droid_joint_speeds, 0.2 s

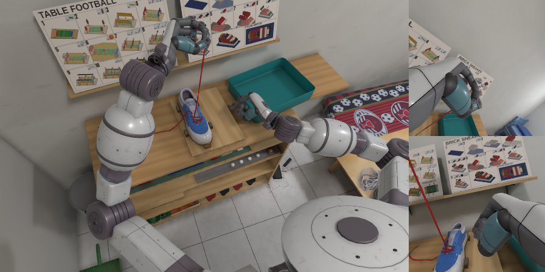R joints 87 56 -57 126 10 -50 110, 780 -104 970, 52 63 -57, 85 -33 41, 0, tips 30 55 100, 26 59 153, 8 55 93. L joints 106 33 -28 105 74 -57 82, 774 22 1368, 3 -98 -19, -99 0 -16, 0, tips 25 -50 133, 29 -65 135, 9 -56 79. Torso joints 315. Base. Camera 176 271 1826, 51 -20 -84, -37 -93 0

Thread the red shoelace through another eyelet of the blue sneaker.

[0.00, 0.00, 0.00, 0.00, 0.00, 0.00, 0.00, 1.00, 0.000, 0.000, 0.000, 0.000, 0.000, 0.000, 0.000, 0.000, 0.000, 0.00, 0.00, 0.00, 0.00, 0.00, 0.00, 0.00, 1.00, 0.000, 0.000, 0.000, 0.000, 0.000, 0.000, 0.000, 0.000, 0.000, 0.000, 0.000, 0.000, 0.00]
